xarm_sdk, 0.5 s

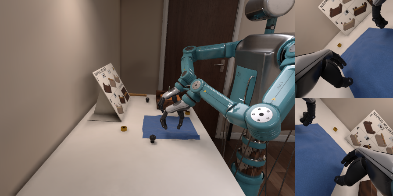R 478 -96 50, -1 0 -100, 100 7 -1, 45, tips 15 17 124, 21 76 125, 4 76 126. L 478 112 50, 0 0 -100, -100 7 0, 44, tips 15 -18 124, 21 -76 125, 4 -76 125. Base. Camera 606 911 436, -1 -95 -30, -100 -1 4
right.set_servo_cartesian([478.5, -96.5, 49.6, -179.6, 0.3, 94.0])
right.set_gripper_position(395)
right.move_thumb(15.4, 16.7, 124.1)
right.move_index(21.0, 76.3, 125.2)
right.move_middle(4.1, 76.3, 125.8)
left.set_servo_cartesian([478.3, 112.2, 50.2, 179.9, 0.1, -94.0])
left.set_gripper_position(388)
left.move_thumb(15.0, -17.5, 124.2)
left.move_index(20.8, -76.5, 125.4)
left.move_middle(4.1, -76.2, 125.1)
base.move(0.0, 0.0, 0.0)

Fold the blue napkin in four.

right.set_servo_cartesian([477.3, -91.2, 13.0, -179.7, 0.2, 94.0])
right.set_gripper_position(397)
right.move_thumb(15.4, 16.8, 124.1)
right.move_middle(4.1, 76.4, 125.7)
left.set_servo_cartesian([477.4, 114.5, 13.4, 179.9, 0.1, -94.0])
left.set_gripper_position(389)
left.move_thumb(15.1, -16.9, 124.4)
left.move_index(20.8, -76.6, 125.3)
left.move_middle(4.1, -76.3, 125.1)
